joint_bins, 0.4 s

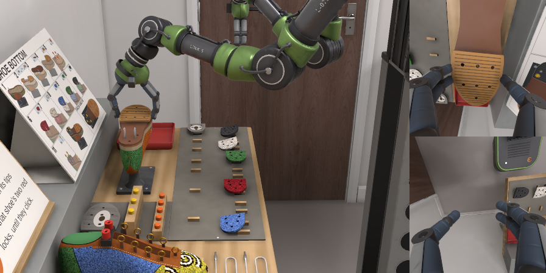R joints 41 -5 133 -30 -98 -142, 303 -490 244, 0 0 -100, 3 100 0, 65, tips 0 -41 146, 12 40 146, -12 40 146. L joints -32 26 76 -21 -68 -146, 616 -70 163, 0 -2 -100, 100 0 0, 82, tips 0 49 145, 12 -51 147, -12 -50 146. Torso joints 780. Base. Camera 424 1307 710, 0 -91 -41, -100 0 -1

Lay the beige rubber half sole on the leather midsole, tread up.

128 128 128 128 128 128 130 128 128 128 128 128 128 128 128 128 128 128 128 128 128 128 137 128 143 130 128 115 129 128 114 129 128 128 128 128
